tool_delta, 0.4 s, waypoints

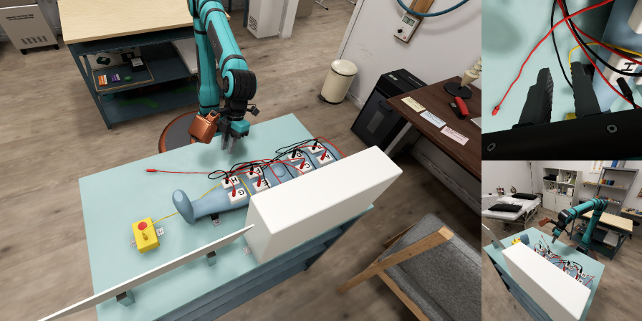R -2 659 564, -13 95 -28, 73 -10 -67, 21. Base. Camera 1651, 5 79 61, 100 -7 0

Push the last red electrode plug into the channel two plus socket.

R403389563518506546500 B500500500
